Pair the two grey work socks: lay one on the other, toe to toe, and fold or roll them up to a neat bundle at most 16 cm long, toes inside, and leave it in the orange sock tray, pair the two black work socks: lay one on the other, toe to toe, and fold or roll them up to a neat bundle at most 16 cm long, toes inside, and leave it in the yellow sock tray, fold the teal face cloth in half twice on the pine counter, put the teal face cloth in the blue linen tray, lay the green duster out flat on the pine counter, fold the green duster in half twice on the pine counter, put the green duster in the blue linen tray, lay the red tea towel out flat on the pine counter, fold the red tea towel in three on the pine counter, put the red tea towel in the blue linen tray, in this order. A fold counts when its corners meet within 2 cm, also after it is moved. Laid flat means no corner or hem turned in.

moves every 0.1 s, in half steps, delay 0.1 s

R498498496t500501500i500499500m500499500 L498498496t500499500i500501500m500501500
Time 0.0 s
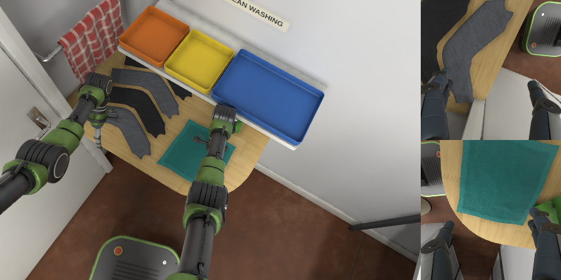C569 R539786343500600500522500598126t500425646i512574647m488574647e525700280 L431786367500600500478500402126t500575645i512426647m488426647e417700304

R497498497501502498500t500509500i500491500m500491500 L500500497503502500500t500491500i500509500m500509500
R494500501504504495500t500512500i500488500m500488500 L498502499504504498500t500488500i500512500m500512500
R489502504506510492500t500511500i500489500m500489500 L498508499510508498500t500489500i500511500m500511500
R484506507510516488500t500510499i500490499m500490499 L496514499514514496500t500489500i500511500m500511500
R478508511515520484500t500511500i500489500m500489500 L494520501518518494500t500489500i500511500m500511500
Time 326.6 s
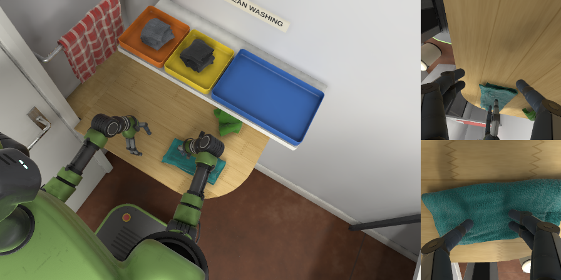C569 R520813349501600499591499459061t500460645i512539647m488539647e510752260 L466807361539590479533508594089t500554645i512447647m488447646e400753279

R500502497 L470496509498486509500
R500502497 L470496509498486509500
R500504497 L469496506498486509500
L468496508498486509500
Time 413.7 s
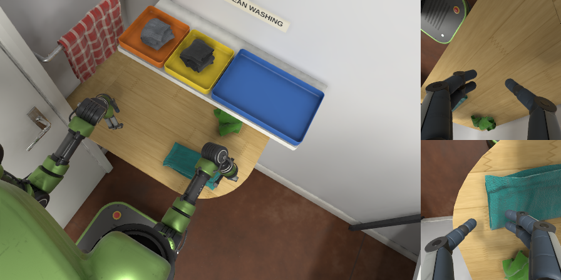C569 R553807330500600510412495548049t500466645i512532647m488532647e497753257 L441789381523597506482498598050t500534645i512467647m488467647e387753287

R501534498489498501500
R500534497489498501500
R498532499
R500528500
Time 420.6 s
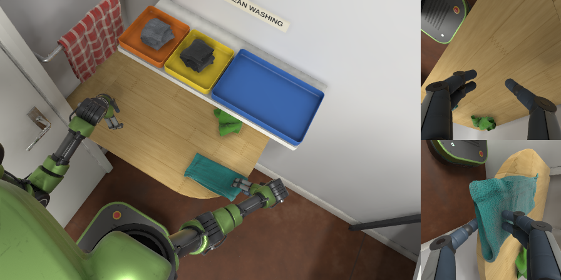C569 R572821320434567534440426531033t500475645i512526646m488525646e528743265 L441789381523597506482498598050t500534645i512468647m488467647e387753287

R498488499t500527489i500479493m500479493
R500488497t500526488i500478492m500478492
R500488500t500519492i500486496m500486496
R497488503502500501500t500511496i500493499m500493498
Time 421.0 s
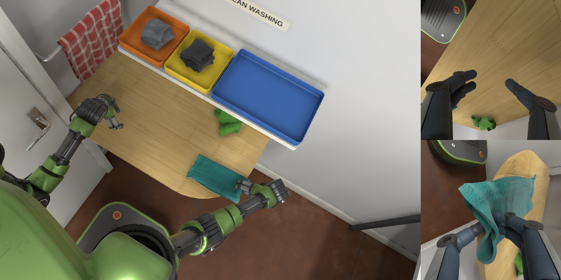C569 R573820319434567534440426531002t500490640i512510642m488510642e528743264 L441789380523597506482498598050t500534645i512467647m488467647e387753287

R497488503t500507499i500496500m500496500
R499488502t500505500i500499501m500499501
R499488502t500502501i500501501m500501501
R499490502t500499502i500503502m500503502
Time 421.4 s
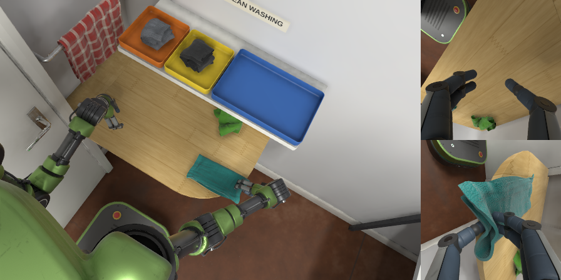C569 R573819319434567534441426531004t500489642i512510644m488510644e528743264 L441789381523597506482498598050t500534645i512467647m488467647e387753287

R499492502
R500494500
R503498500t500502500m500500501
Ri500499500m500499500
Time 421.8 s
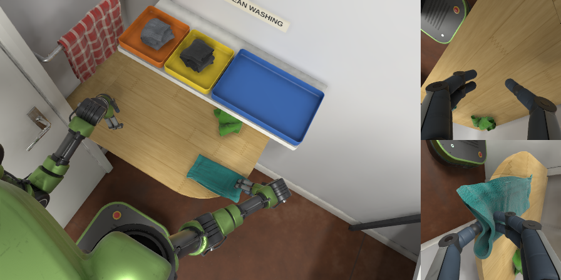C569 R574818319434567534441426531008t500487644i512513645m488513646e528743264 L441789381523597506482498598050t500534645i512467647m488467647e387753287

hold
R498498499t500502500
Ri500499500m500499500
Rm500498500
Rt500502499i500498500
Rt500503499
hold
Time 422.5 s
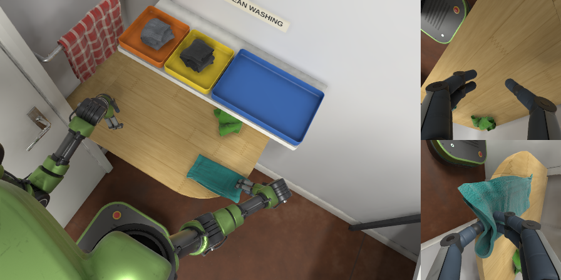C569 R574818319434567534441426531005t500489644i512511646m488511646e528743264 L441789381523597506482498598050t500534645i512467647m488467647e387753287

hold
R494492501500500497500m500498499
R493486502498500496500
R489476504496500492500
R485468506494500488500t500503499i500498499
R479460506493500484500t500504499i500497499m500497499
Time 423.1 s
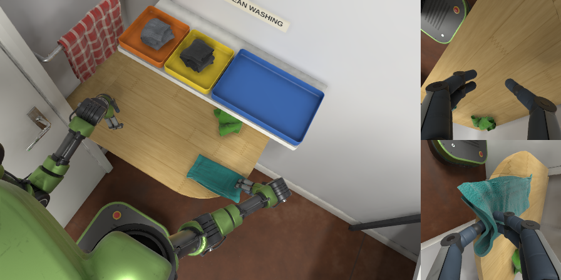C569 R573816319436569533439428532004t500489644i512511646m488510645e525744264 L441789381523597506482498598050t500534645i512467647m488467647e387753287

R477454510491500482500t500505498i500496499
R473452511491500480500t500505498m500496499
R469450513490500477500t500506498i500495499m500495499
R466450513492500475500t500507497i500495498m500495498
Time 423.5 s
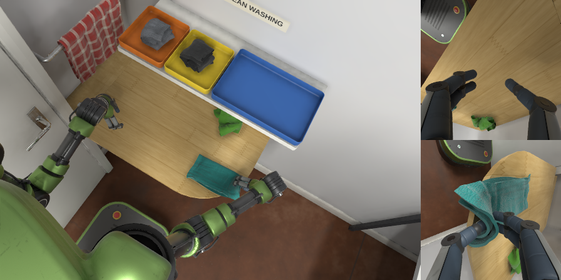C569 R570809321443577530432436535003t500490644i512510646m488510645e517747262 L441789381523597506482498598050t500534645i512467647m488467647e387753287

R465452515492498475500t500508497i500494498m500494498
R463454517490498474500t500509496i500493497m500493497
R462458518490498474500t500510495
R461462517490498474500t500511495i500492497m500492497
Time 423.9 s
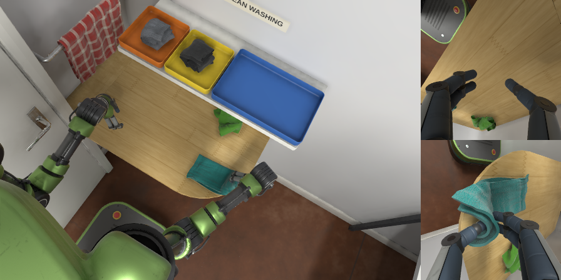C569 R565802323454585526423448538002t500490644i512510645m488509645e510750260 L441789381523597506482498598050t500534645i512467647m488467647e387753287

R462466515490500474500t500512495
R462472515490500471500i500492497
R461474517488500467500
R459478516487500466500m500492497
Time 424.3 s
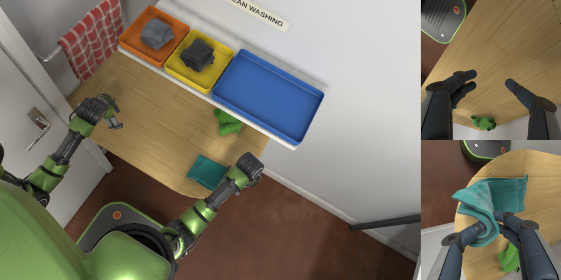C569 R560798326466591521417460539002t500490644i512510645m488509645e505751259 L441789381523597506482498598050t500534645i512467647m488467647e387753287

R461478517487500466500
R459482516488502464500
R459484518488502464500
R458486517488502464500
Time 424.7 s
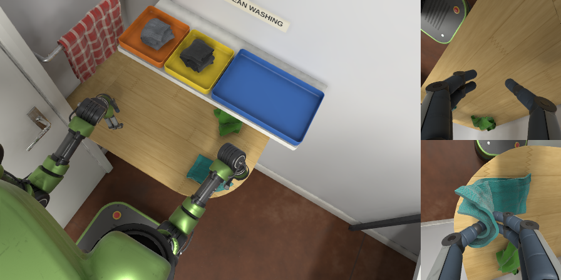C569 R555795328483598514412479542002t500490644i512510645m488509645e500752258 L441789381523597506482498598050t500534645i512467647m488467647e387753287

R458488517487500466500
R458492517487500466500i500492497
R456498519487500466500
R456506519484502466500
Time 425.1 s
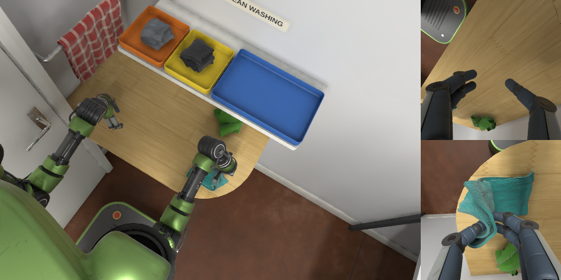C569 R549793331502600508410499543002t500490645i512509645m488509645e496753257 L441789381523597506482498598050t500534645i512467647m488467647e387753287

R456514519484502466500
R459518518484502469500
R462522515486502473500
R470520512488502480500
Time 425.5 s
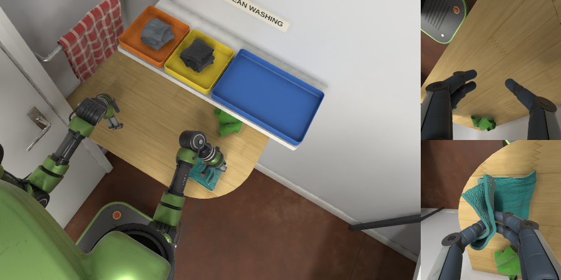C569 R542795334522597498412521543002t500490645i512509645m488509645e493752260 L441789381523597506482498598050t500534645i512467647m488467647e387753287

R478516508491502485500
R486510504495500491500
hold
hold
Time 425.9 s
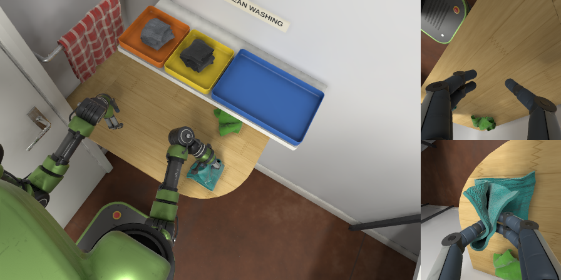C569 R539798336530595493415530543002t500490645i512509645m488509645e492752262 L441789381523597506482498598050t500534645i512467647m488467647e387753287

hold
hold
hold
hold
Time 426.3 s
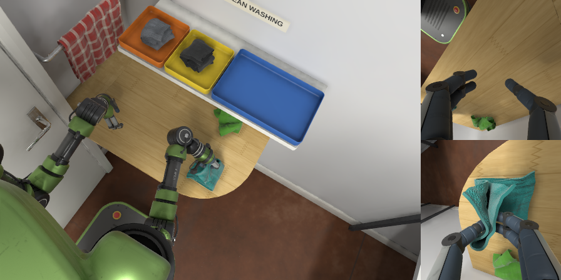C569 R538798336531595493415531542002t500490645i512509645m488509645e492752262 L441789381523597506482498598050t500534645i512467647m488467647e387753287

R500500497
hold
hold
R501500498
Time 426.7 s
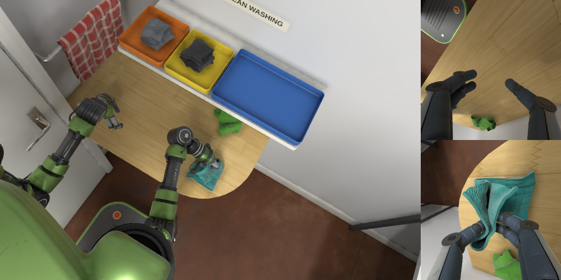C569 R538798336531595493415531542002t500490645i512509645m488509645e492752262 L441789381523597506482498598050t500534645i512467647m488467647e387753287

hold
R497500500500502497500
R493500502497502495500
R486502504495502491500
R481506508492502488500
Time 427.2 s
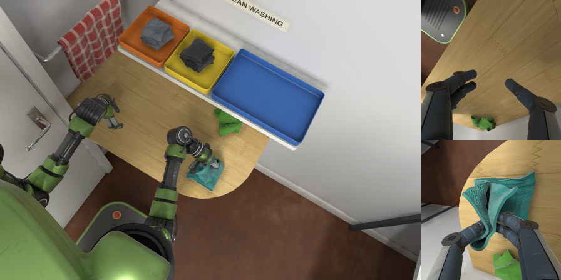C569 R538798336532594492416532543002t500490645i512509645m488509645e492752262 L441789381523597506482498598050t500534645i512467647m488467647e387753287

R476508511490502484500
R471512513488504480500m500492497
R471514513486504479500
R471516513486504479500
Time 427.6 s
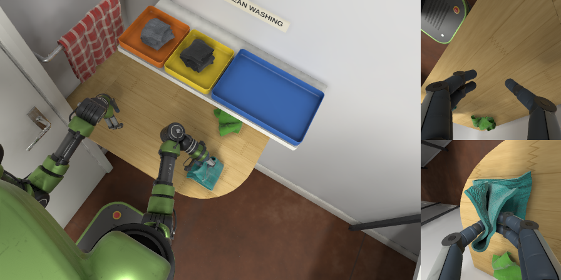C569 R535800338540591486420542542002t500490645i512509645m488509645e491751266 L441789381523597506482498598050t500534645i512467647m488467647e387753287

R473520514488504480500
R474522513488504480500
R477524512488502483500
R480524509490502484500
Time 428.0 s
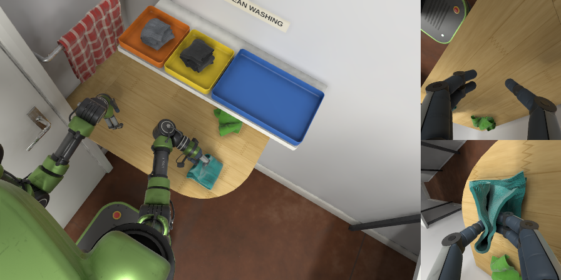C569 R530804340551583478427555540002t500490645i512509645m488509645e489748275 L441789381523597506482498598050t500534645i512467647m488467647e387753287

R485520506492502488500
R489514504495502491500
R493508502i500492497
R496504499
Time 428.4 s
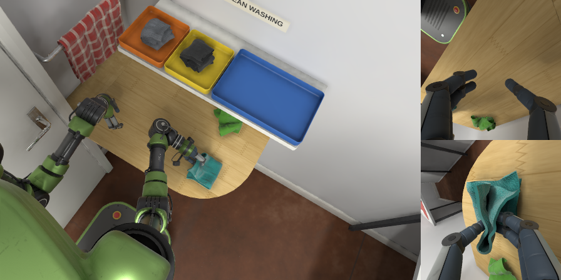C569 R528806341555579474430561538002t500490645i512509645m488509645e488746280 L441789381523597506482498598050t500534645i512467647m488467647e387753287

hold
hold
hold
R501500498498500499500
hold
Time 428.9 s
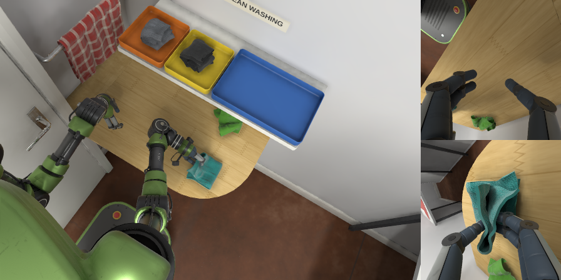C569 R528807341556579474431561538002t500490645i512509645m488509645e488746280 L441789381523597506482498598050t500534645i512467647m488467647e387753287

hold
hold
R498500499
R498502499
R498506499502500501500
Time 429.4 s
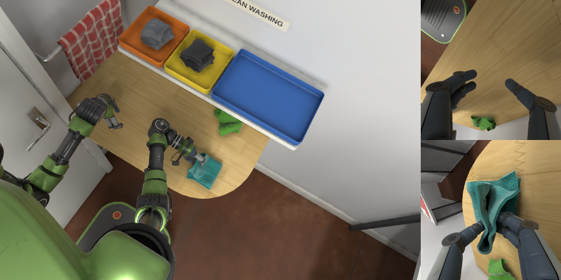C569 R528807341556579474431562538002t500490645i512509645m488509645e488746281 L441789381523597506482498598050t500534645i512467647m488467647e387753287

R498510499
R496514499503500503500
R496516499
R496516499
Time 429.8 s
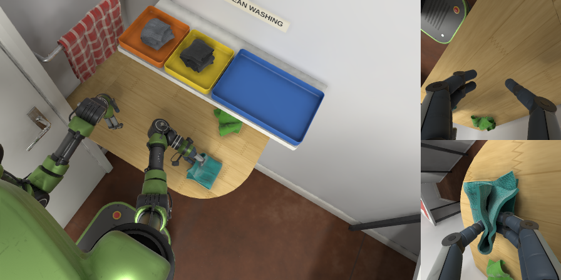C569 R528809341555579474431561538002t500490645i512509645m488509645e488746281 L441789381523597506482498598050t500534645i512467647m488467647e387753287

R497516500500500503500
R497516500502500504500
R497514500
R497512500
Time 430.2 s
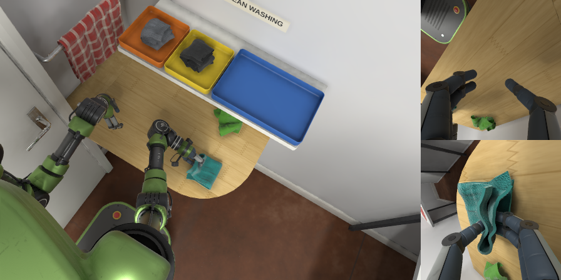C569 R527812342554580475430559539002t500490645i512509645m488509645e488745282 L441789381523597506482498598050t500534645i512467647m488467647e387753287

R497508500
R497504500t500508496i500495498m500495498
R494500501t500500499i500502500m500502500
R493498502t500493501i500507502m500507502
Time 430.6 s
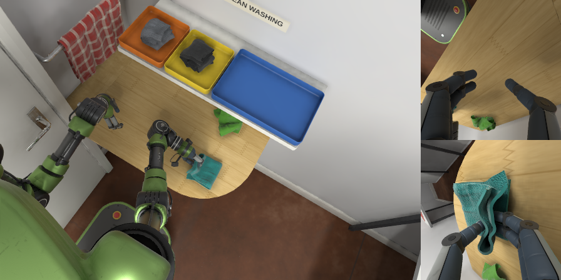C569 R527813342554581475429559539003t500490644i512510645m488509645e488745283 L441789381523597506482498598050t500534645i512467647m488467647e387753287

R492496501t500493501m500507502
R493496502t500491501i500508501m500509501
R493496502t500495500i500505500m500505500
R492496504t500495500i500505500m500505500
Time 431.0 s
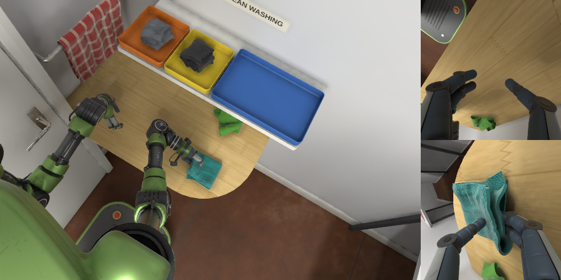C569 R526812343554581475429559539020t500481645i512518647m488518647e487745284 L441789381523597506482498598050t500534645i512467647m488467647e387753287

R490496502t500496500i500504500m500504500
R490496502t500496500i500504500m500504500
R493496502t500496500i500504500m500504500
R493496502t500497500i500504500m500503500
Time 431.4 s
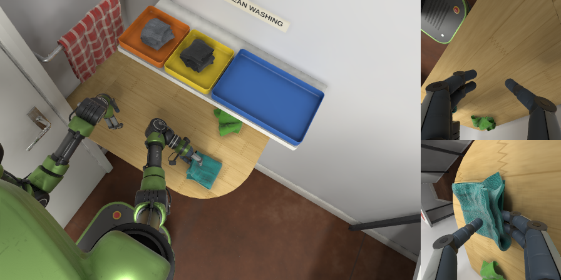C569 R524812343554581475429559539028t500477645i512522647m488522647e487744284 L441789381523597506482498598050t500534645i512467647m488467647e387753287

R493496502t500496500i500504500m500504500
R493498502i500503500
R493498502t500496500i500504500m500504500
R493496502m500503500
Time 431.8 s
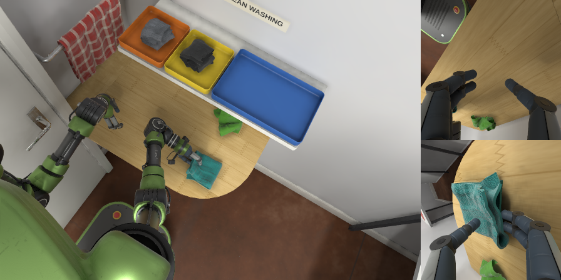C569 R523812344554581475429559539037t500472645i512527647m488526647e486744285 L441789381523597506482498598050t500534645i512467647m488467647e387753287

R493496502
R494496501
Rt500496500i500504500m500504500
R496492499503500503500i500505500m500505500
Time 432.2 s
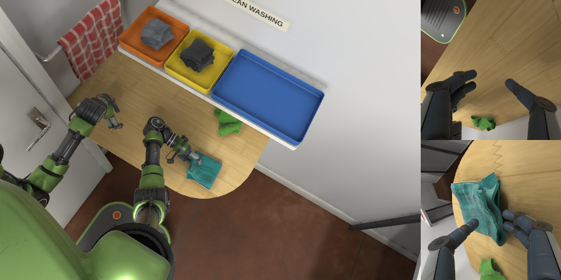C569 R522811345554581475429559539042t500470645i512529647m488529647e486743286 L441789381523597506482498598050t500534645i512467647m488467647e387753287

R494486498506500508500t500496500i500504500
R491476498511498512500
R490468497515498517500
R491462495519500521500
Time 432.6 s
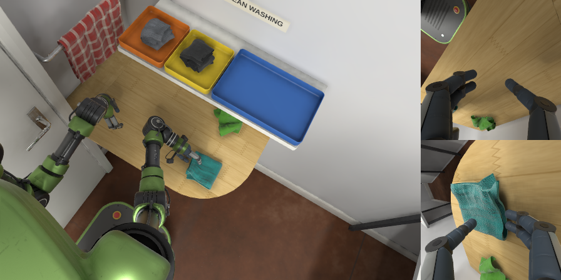C569 R521809345550584479426553541050t500466645i512533647m488533647e486746281 L441789381523597506482498598050t500534645i512468647m488467647e387753287

R494460492522502523500
R499460489525506523500
R504460485527506524500
R508462484527508524500
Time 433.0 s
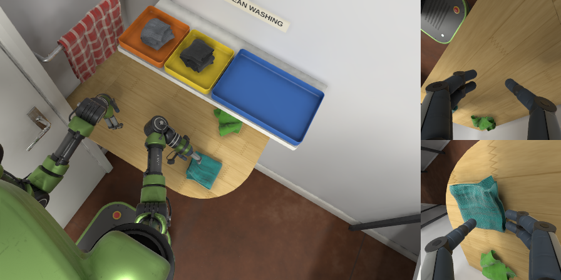C569 R520803344538592490421538549050t500466645i512533647m488533647e488749272 L441789381523597506482498598050t500534645i512467647m488467647e387753287

R514466483527508524500
R518472481525506523500
R521478481522506520500
R518484481517504517500
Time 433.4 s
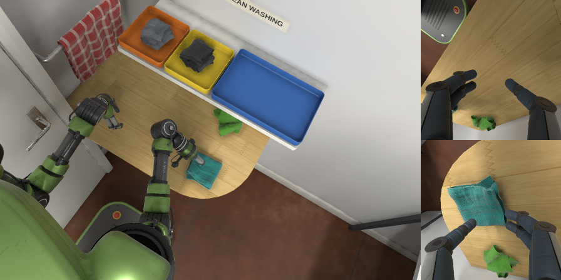C569 R522799342527596500419522555050t500466645i512533647m488533647e490751266 L441789381523597506482498598050t500534645i512467647m488467647e387753287

R516488487514504511500
R510492490509502508500
hold
hold
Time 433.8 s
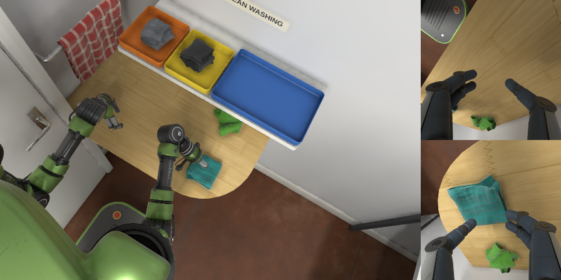C569 R524797340520598507419512558050t500466645i512533647m488533647e491752261 L441789381523597506482498598050t500534645i512467647m488467647e387753287

hold
hold
R498500499502504501500t500501500i500499500m500499500
R500500500506508502500t500509499i500493499m500493499
R502500501512514504500t500503500i500497500m500496500
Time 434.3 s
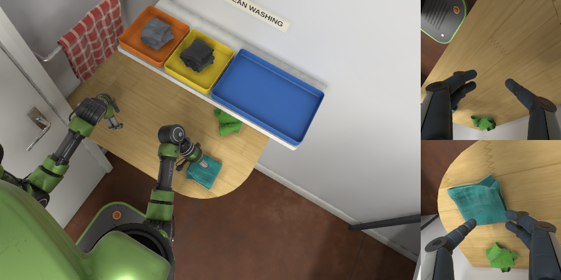C569 R524797340520598508420512558049t500466645i512532647m488533647e491752261 L441789381523597506482498598050t500534645i512467647m488467647e387753287

R503500503517520504500t500508499i500493499m500493499
R503502503522526508500t500518495i500485497m500485497
R502502504525530507500t500500501i500499500m500500501
R503502505528532510500i500504501m500504501
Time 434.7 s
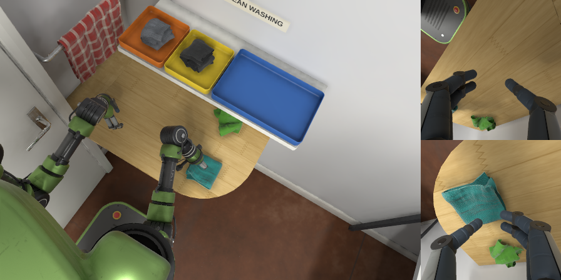C569 R525797341518597515426504567023t500481643i512521645m488521645e491752260 L441789381523597506482498598050t500534645i512467647m488467647e387753287

R504502508529534508500
R504504508529534508500
R504504508529534508500t500498500
R504504508529534508500
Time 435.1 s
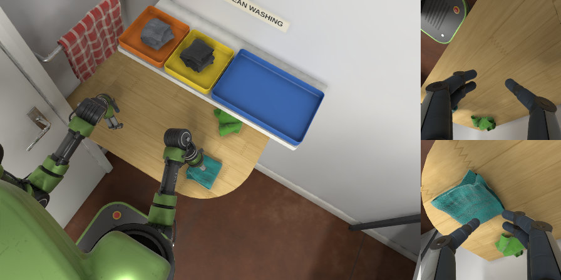C569 R525798343517595526440489579039t500472646i512528646m488528647e491753258 L441789381523597506482498598050t500534645i512467647m488467647e387753287

R504506508529534508500
R502506507529534508500
R502506507528534510500
R504506508528534510500
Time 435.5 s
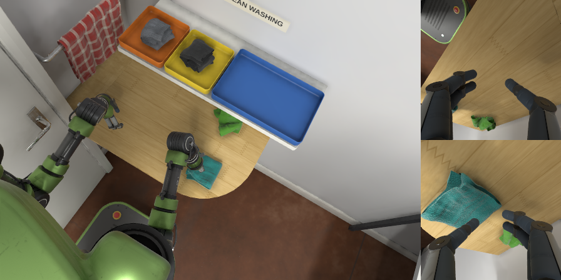C569 R526799345519591537456474586040t500471646i512528646m488528647e491753255 L441789381523597506482498598050t500534645i512467647m488467647e387753287

R504506508527534511500
R502508510526534513500
R504508511524536515500
R504510511521536515500
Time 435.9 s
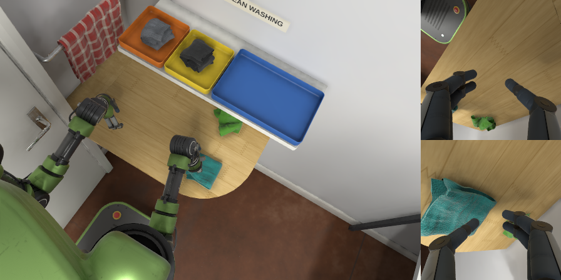C569 R526800347521586546474459588040t500471646i512528646m488528647e491753252 L441789381523597506482498598050t500534645i512467647m488467647e387753287

R505510509521538515500
R504512511521536515500
R502512510521536515500
R504514511523536516500
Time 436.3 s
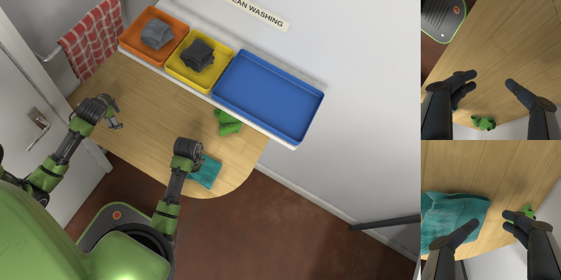C569 R527802349524582552495448585040t500471646i512528646m488528647e491754252 L441789381523597506482498598050t500534645i512467647m488467647e387753287

R504514511522538518500
R504516511522538518500
R504516511520536516500
R504514511520534514500
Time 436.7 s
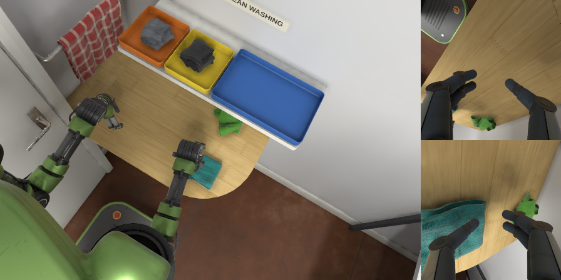C569 R528804351528578556520438576040t500471646i512528646m488528647e491754250 L441789381523597506482498598050t500534645i512467647m488467647e387753287

R504512511518530512500
R501510508515524510500
R501508506511518509500
R500504503506512505500
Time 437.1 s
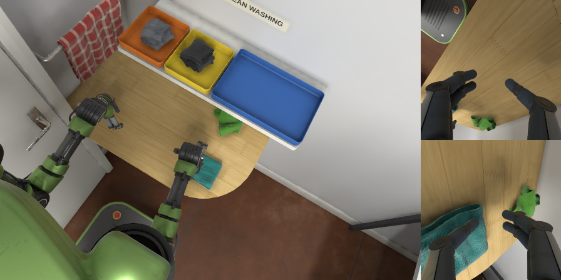C569 R529806353532575558533434567040t500471646i512528646m488528647e491754250 L441789381523597506482498598050t500534645i512467647m488467647e387753287

hold
hold
hold
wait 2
B498500500
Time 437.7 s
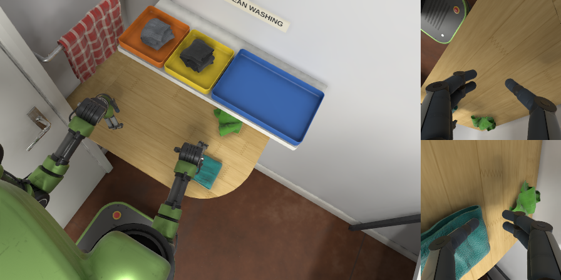C569 R529807353533574558537433565040t500471646i512528646m488528647e491754250 L441789381523597506482498598050t500534645i512467647m488467647e387753287

B496499500
B494499500
B493499500
B491499499
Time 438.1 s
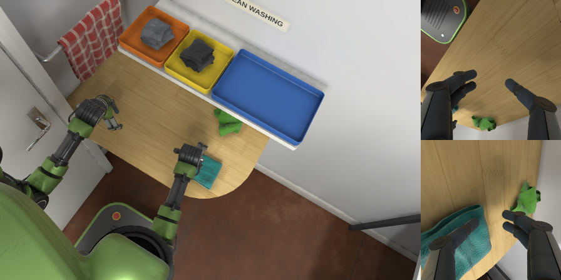C569 R528807352533574558537433565040t500471646i512528646m488528647e491754248 L440789379523597506482498598050t500534645i512467647m488467647e387753286

B490498499
B490498499
B490498500
B490499500
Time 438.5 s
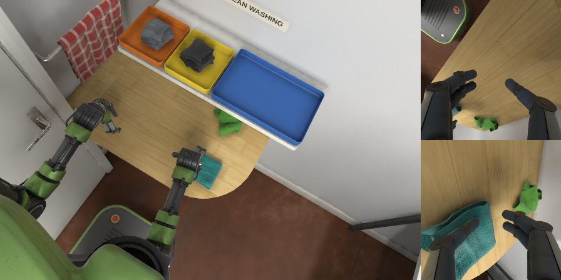C569 R527807347533574558537433565040t500471646i512528646m488528647e490754244 L439789375523597506482498598050t500534645i512467647m488467647e386753282

B491499500
B493499499
R498500499 B494499499
B496499500
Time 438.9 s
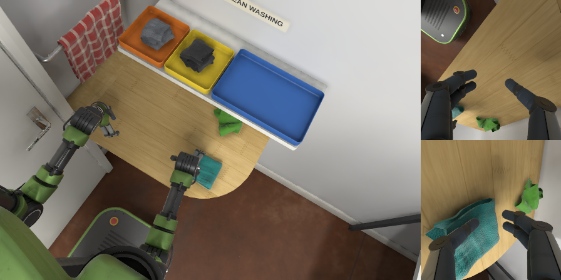C569 R526806344533574558537433565040t500471646i512528646m488528647e488754241 L438789372523597506482498598050t500534645i512467647m488467647e384753279

hold
hold
hold
B499500500
